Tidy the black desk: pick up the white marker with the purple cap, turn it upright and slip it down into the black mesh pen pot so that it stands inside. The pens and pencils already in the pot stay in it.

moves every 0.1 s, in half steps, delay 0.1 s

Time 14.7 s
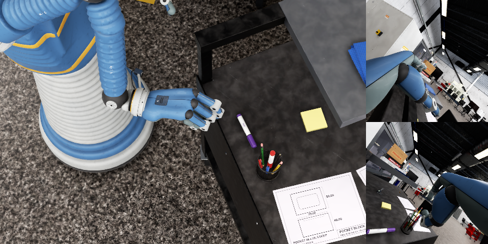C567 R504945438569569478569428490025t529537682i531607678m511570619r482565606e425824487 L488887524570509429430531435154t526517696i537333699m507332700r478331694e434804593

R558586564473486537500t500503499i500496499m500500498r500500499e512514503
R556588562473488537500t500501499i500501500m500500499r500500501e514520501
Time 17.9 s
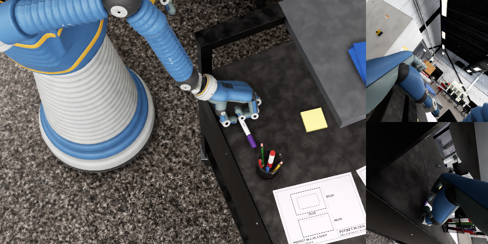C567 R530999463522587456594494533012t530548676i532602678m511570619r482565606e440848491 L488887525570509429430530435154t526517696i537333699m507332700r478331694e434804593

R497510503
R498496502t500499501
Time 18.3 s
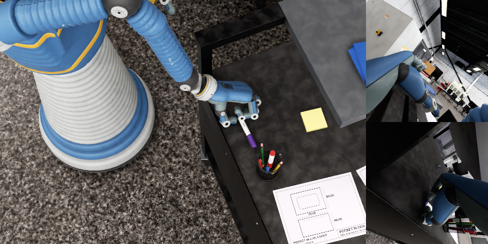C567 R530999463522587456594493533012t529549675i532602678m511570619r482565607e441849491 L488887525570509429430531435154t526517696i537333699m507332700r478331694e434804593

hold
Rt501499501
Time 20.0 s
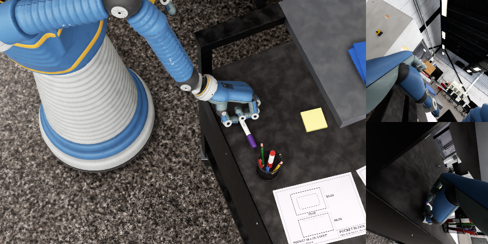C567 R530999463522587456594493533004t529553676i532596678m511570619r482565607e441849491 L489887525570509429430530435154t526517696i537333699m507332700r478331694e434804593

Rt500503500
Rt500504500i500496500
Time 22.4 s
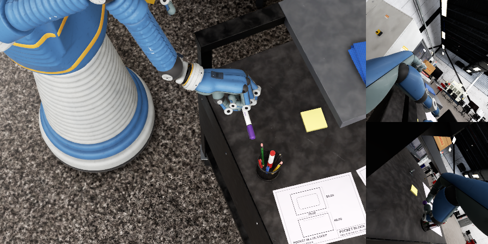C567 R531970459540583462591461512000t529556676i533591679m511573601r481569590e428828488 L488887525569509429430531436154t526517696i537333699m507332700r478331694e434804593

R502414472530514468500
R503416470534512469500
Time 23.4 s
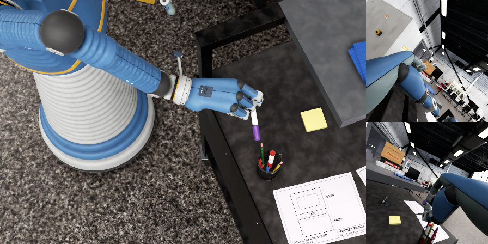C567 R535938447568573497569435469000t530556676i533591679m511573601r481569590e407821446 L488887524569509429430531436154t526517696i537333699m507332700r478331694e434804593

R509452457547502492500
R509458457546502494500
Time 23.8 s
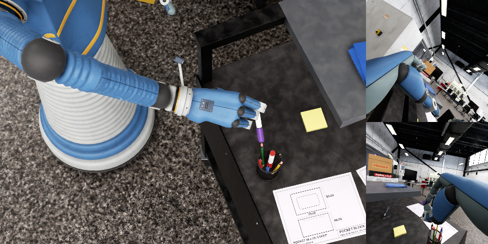C567 R537930440571568516566443451000t530556676i533591679m511573601r481569590e396825430 L488887524569509429430531436154t526517696i537333699m507332700r478331694e434804593

R513474452548504498500
R513480450547504500500
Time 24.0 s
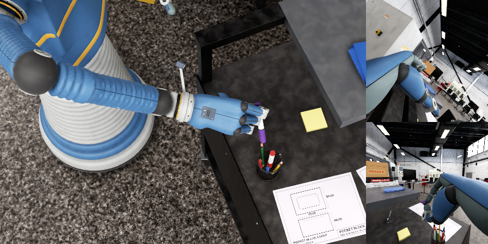C567 R539927437572565525565450443000t530556676i533591679m511573601r481569590e391828423 L488887524569509429430531436154t526517696i537333699m507332700r478331694e434804593

R513486450546504504500
R516492448546504506500
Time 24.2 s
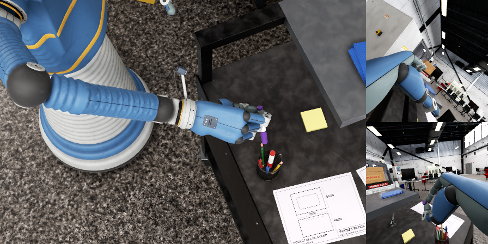C567 R540926434572562531565456438000t530556676i533591679m511573601r481569590e387833417 L488887524569509429430531436154t526517696i537333699m507332700r478331694e434804593

R516496446545506508500
R517504442545508508500
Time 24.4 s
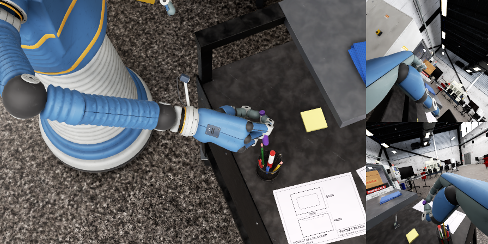C567 R541925429571558541565469431000t530556676i533591679m511573601r481569590e383837411 L488887524569509429430531436154t526517696i537333699m507332700r478331694e434804593

R518514438545508510500
R520522437543508509500
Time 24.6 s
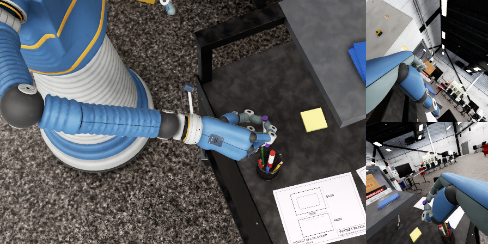C567 R543925424570554547565481426000t530556676i533591679m511573601r481569590e381842407 L488887524569509429430531436154t526517696i537333699m507332700r478331694e434804593

R520528437539508511500
R519532443531508509500
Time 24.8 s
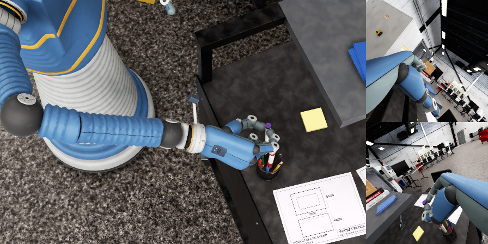C567 R545926419569549553564493423000t530556676i533591679m511573601r481569590e380848404 L488887524570509429430531436154t526517696i537333699m507332700r478331694e434804594

R515530452523508507500
R509524467515506505500
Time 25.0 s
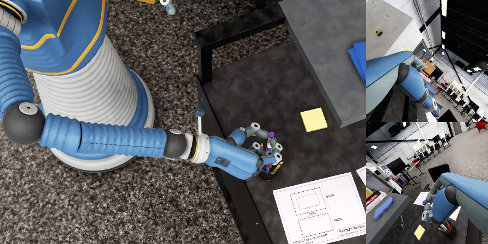C567 R547929414568546557563504422000t530556676i533591679m511573601r481569590e380854401 L488887524570509429430531436154t526517696i537333699m507332700r478331694e434804594

R504512482
hold
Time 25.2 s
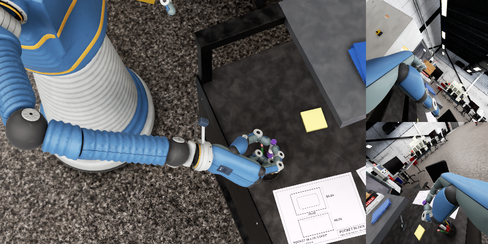C567 R548932410568544559561510422000t530556676i533591679m511573601r481569590e381858400 L488887524570509429430531436154t526517696i537333699m507332700r478331694e434804594

hold
Rt502513494i502488494
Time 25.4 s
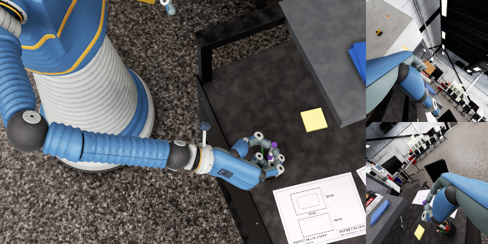C567 R548933409568543559561512422000t530556676i533591679m511573601r481569590e381860399 L488887524570509429430531436154t526517696i537333699m507332700r478331694e434804594

Rt502509496i501492496m500500499r500501499
R499496506500502500500t502507497i501494497
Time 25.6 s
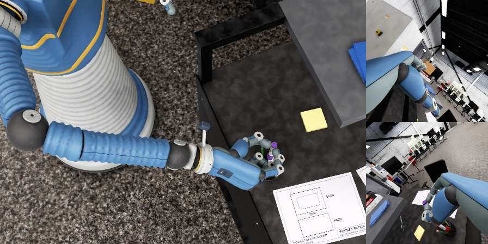C567 R548932409568543559561511421000t530556676i533591679m511573601r481569590e381859400 L488887525570509429430531435154t526517696i537333699m507332700r478331694e434804594

hold
R500504508m500500501r500500501
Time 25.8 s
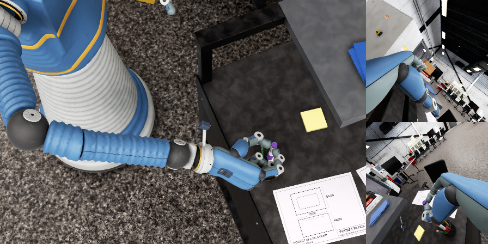C567 R548933409569543558560511421000t530556676i533591679m511573600r481570589e381859400 L488887524570509429430531435154t526517696i537333699m507332700r478331694e434804593

R504516511
R505536513
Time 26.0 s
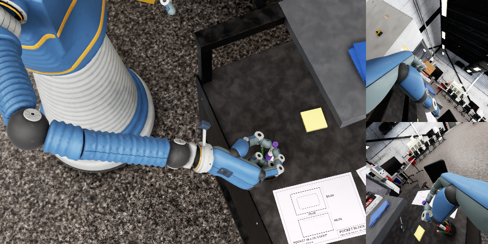C567 R549933409569543558560511421000t530556676i533591679m511573600r481570589e381858400 L488887524570509429430531435154t526517696i537333699m507332700r478331694e434804593

R505550513
R502560511
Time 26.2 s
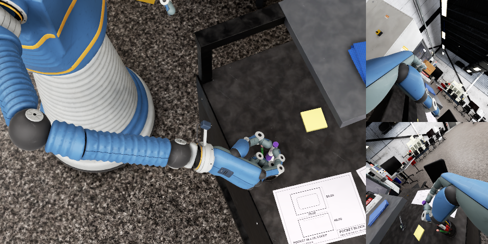C567 R549935410569543558560511421000t530556676i533591679m511573601r481570590e383860400 L488887524570509429430531435154t526517696i537333699m507332700r478331694e434804593

R498562508t501508496i501492496
R496566507t501510496i501491495
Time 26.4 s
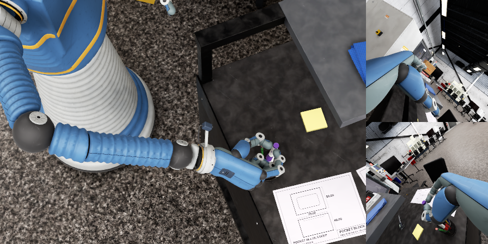C567 R550939411569544558560511421000t530556676i533591679m511573601r481570590e384864400 L488887524570509429430530435154t526517696i537333699m507332700r478331694e434804594

R496574507t501512495i501489494
R496582509t501513494i502488493
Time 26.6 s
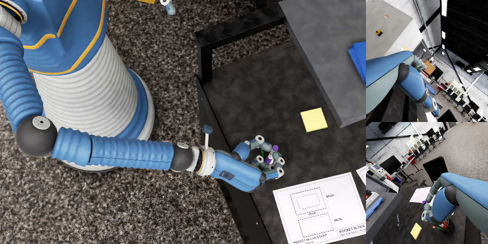C567 R550946411569543558560511421000t530556676i533591679m511573601r481570590e384869399 L488887524570509429430531436154t526517696i537333699m507332700r478331694e434804594

R496580509t502515494i503486493
R496572507t502515493i503486492
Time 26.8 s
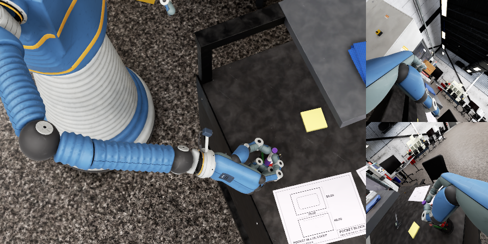C567 R550954411568544558560511421000t530556676i533591679m511573601r481570590e385875398 L488887524570509429430531436154t526517696i537333699m507332700r478331694e434804594

R497562505
R496554507
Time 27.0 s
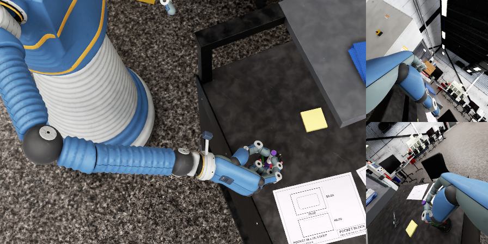C567 R550961412569543558560511421000t530557677i533591679m511573601r481570590e386881397 L488887524570509429430530436154t526517696i537333699m507332700r478331694e434804594

R496546507
R496538507
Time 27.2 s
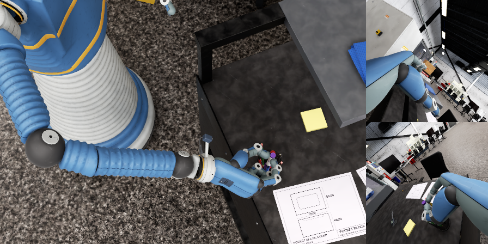C567 R550966412569543558560511421000t530557676i533591679m511573601r481570590e386886397 L488887524570509429430531436154t526517696i537333699m507332700r478331694e434804594

R497530505
R497524505i502486493
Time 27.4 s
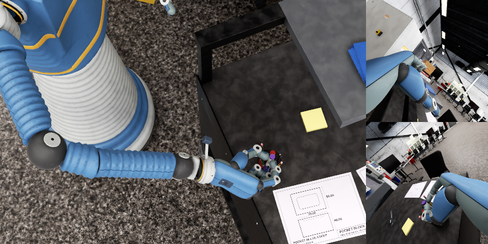C567 R550970412569543558560511421000t530557676i533591679m511573601r481570590e386889397 L488887524570509429430531436154t526517696i537333699m507332700r478331694e434804594

R497518505t502513494i502488493
R497508505t501509496i501492496m500500499r500500499
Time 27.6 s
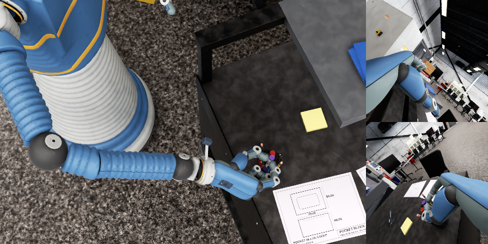C567 R550972412569543558560511421000t530557676i533591679m511573601r481570590e386892397 L488887524570509429430531436154t526517696i537333699m507332700r478331694e434804594

R497502503t500507497i501494497
hold
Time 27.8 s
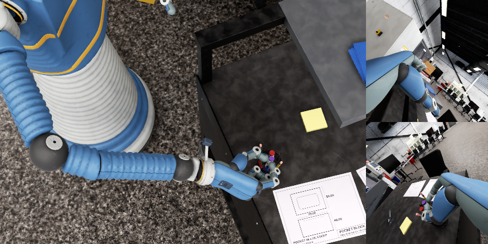C567 R550975413569543558560511421000t530557677i533591679m511573601r481570590e386893397 L488887524570509429430531436154t526517696i537333699m507332700r478331694e434804594

hold
hold
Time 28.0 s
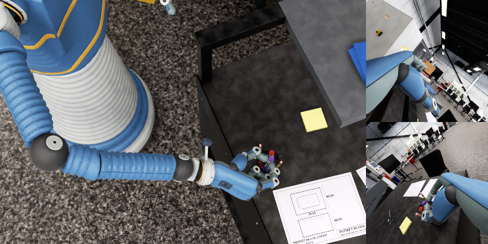C567 R549975412569543558560511421000t530557677i533591679m511573600r481570589e386893397 L488887524570509429430531435154t526517696i537333699m507332700r478331694e434804593

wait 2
R497492505
R496490507
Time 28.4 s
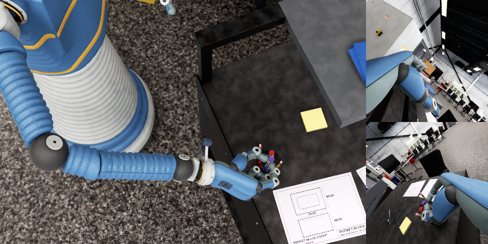C567 R550975412569543558560511421000t530557677i533591679m511573600r481570589e387893397 L488887524570509429430531435154t526517696i537333699m507332700r478331694e434804593

hold
hold
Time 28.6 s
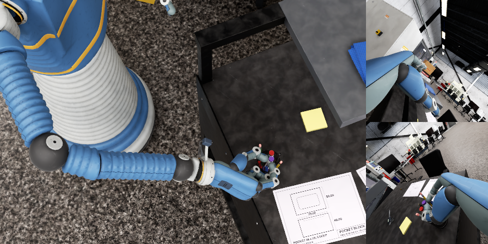C567 R549975412569543558560511421000t530557677i533591679m511573600r481570589e386893397 L488887524570509429430531435154t526517696i537333699m507332700r478331694e434804593

hold
Rm500500501r500499501
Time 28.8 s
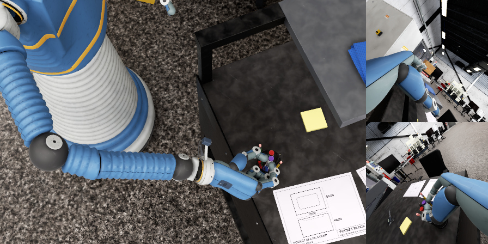C567 R549974413569543558560511421000t530557677i533591679m511573600r481570589e386892397 L488887524570509429430531435154t526517696i537333699m507332700r478331694e434804593

Rt501503499i501497499r500500501
Rt500499500i500501500m500500499r500501500
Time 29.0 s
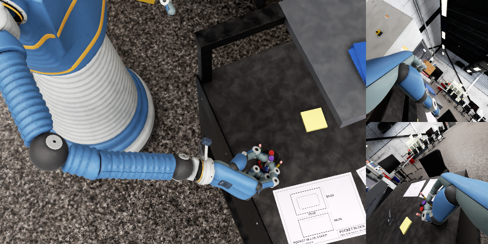C567 R549974413569543558560511421000t530557677i533591679m511573600r481569589e386892397 L488887524570509429430531436154t526517696i537333699m507332700r478331694e434804593

Rt500498500i500502500m500500499r500501499
Rt500497500i499503500
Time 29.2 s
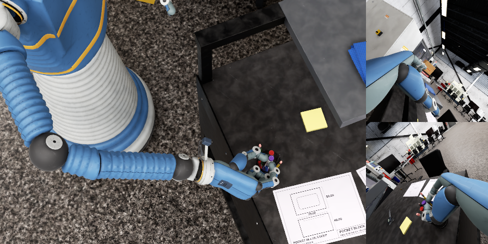C567 R549974413569543558560511421000t530556677i533591679m511573601r481570590e386892397 L488887524570509429430531436154t526517696i537333699m507332700r478331694e434804593

Rt500496500i499506500m500498507r500497505
Rt500498500m500497511r500498508
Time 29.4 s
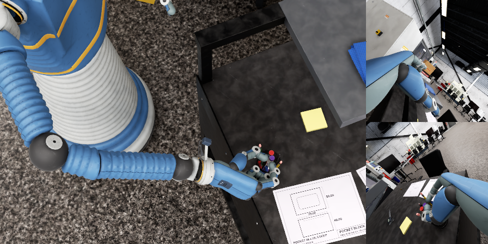C567 R549974413569543558560511421002t530555677i533592679m511573600r481570589e386892397 L488887524570509429430531436154t526517696i537333699m507332700r478331694e434804593

Rm500498513r501495511
Rm500499511r501497511
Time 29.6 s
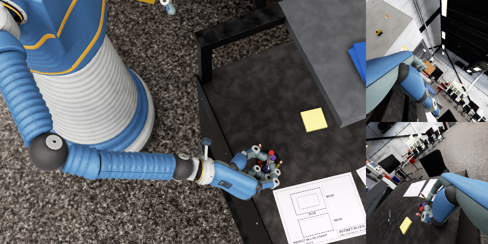C567 R549974413569543558560511421004t530553677i532595679m511571604r481568592e386892397 L488887524570509429430531435154t526517696i537333699m507332700r478331694e434804593

R497486503m500500508r501499508
R496474499m500500504r500500505
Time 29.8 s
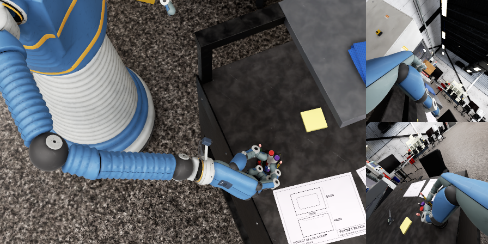C567 R549974413569543558560511421005t530553677i532597679m511569614r482565601e386892397 L488887524570509429430531435154t526517696i537333699m507332700r478331694e434804593

R495454497m500501503r500500503
R495438495
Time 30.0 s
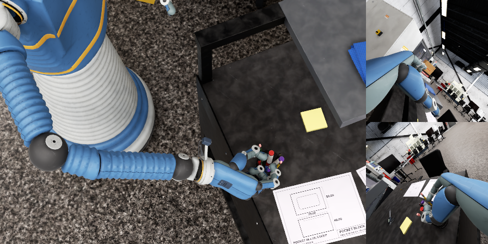C567 R549973413569543558560511421005t530553677i532598679m511569618r482565605e386892397 L488887524570509429430531435154t526517696i537333699m507332700r478331694e434804593

R490418498
R482404500
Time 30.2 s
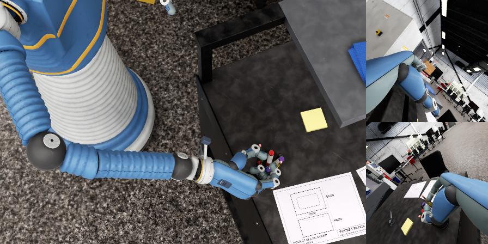C567 R549969412569543558560511421005t530553677i532598679m511570619r482565606e385888396 L488887524570509429430531435154t526517696i537333699m507332700r478331694e434804593

R456400507
R426406512
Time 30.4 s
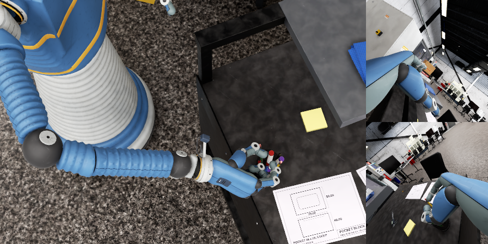C567 R548962411569543558560511420005t530553677i532598679m511570619r482565606e384882396 L488887524570509429430531435154t526517696i537333699m507332700r478331694e434804593

R395426520
R377446526
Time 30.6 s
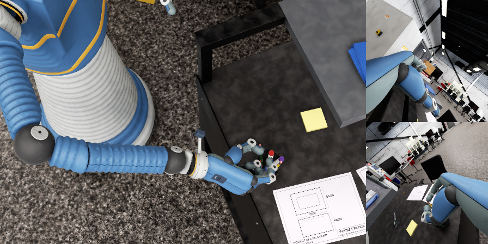C567 R545956411570543557559511420005t530553677i532598679m511570619r482565607e379873395 L489887524570509429430531435154t526517696i537333699m507332700r478331694e434804593

R377466526
R390478527
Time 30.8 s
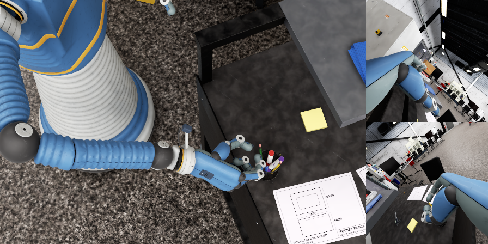C567 R533949413570543556558511419005t530553677i532598679m511570619r482565607e371866394 L488887524569509429430531436154t526517696i537333699m507332700r478331694e434804593

R411486523
R432492520
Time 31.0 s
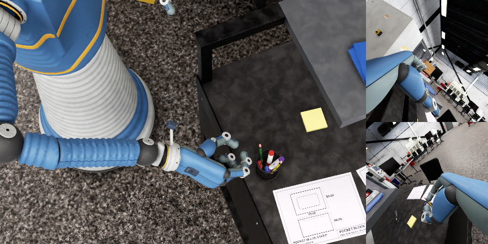C567 R525947414571543556558510419005t530553677i532598679m511570619r482565607e362863392 L488887524569509428430531436154t526517696i537333699m507332700r478331694e435804593

R456494515
R475496511
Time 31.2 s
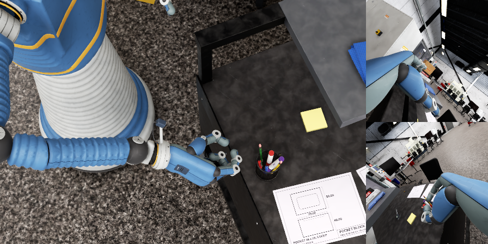C567 R516946416570543557558510419005t530553677i532598679m511570619r482565607e356862391 L488887524569509429430531436154t526517696i537333699m507332700r478331694e435804594

hold
hold
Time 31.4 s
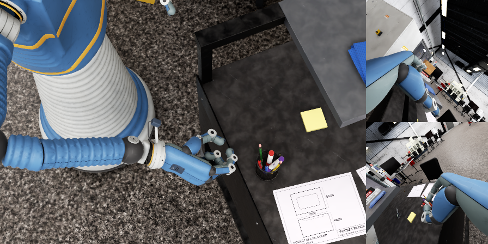C567 R513946416570543557559511420005t530553677i532598679m511570619r482565607e354862391 L488887524569509429430531436154t526517696i537333699m507332700r478331694e435804594

hold
hold
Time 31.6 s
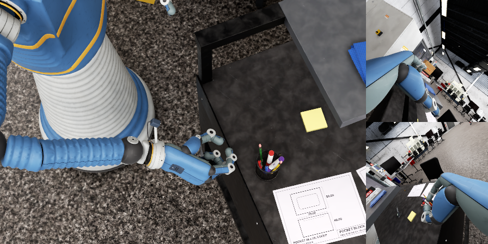C567 R513947417569543558559511420005t530553677i532598679m511570619r482565607e353863391 L488887524570509429430530436154t526517696i537333699m507332700r478331694e435804594

hold
R497494503
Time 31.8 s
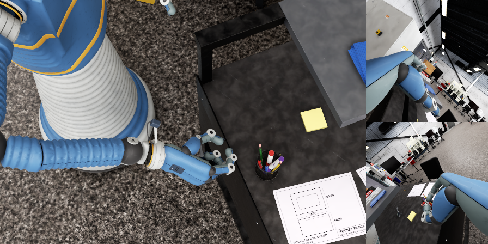C567 R513947417569543558560511421005t530553677i532598679m511570619r482565607e353863391 L488887524570509429430530436154t526517696i537333699m507332700r478331694e435804594

hold
hold
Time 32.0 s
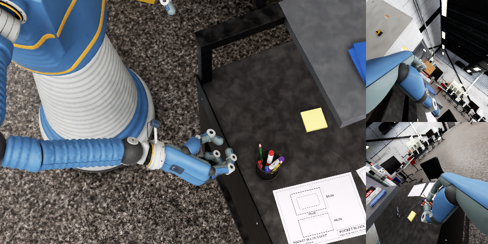C567 R513947417569543558560511421005t530553677i532598679m511570619r482565607e353863390 L488887524570509429430531436154t526517696i537333699m507332700r478331694e435804594

hold
hold
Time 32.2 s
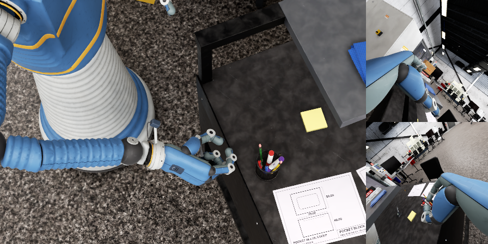C567 R513947417569543558560511421005t530553677i532598679m511570619r482565607e353863390 L488887524570509429430531435154t526517696i537333699m507332700r478331694e435804594

hold
hold
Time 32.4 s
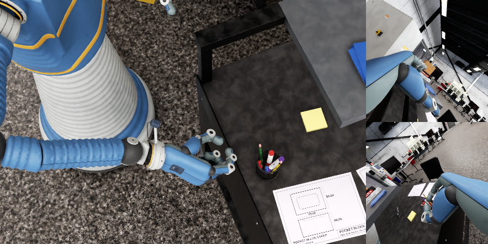C567 R513947417569543558560511421005t530553677i532598679m511570619r482565607e353863390 L488887524570509429430531435154t526517696i537333699m507332700r478331694e435804594

done
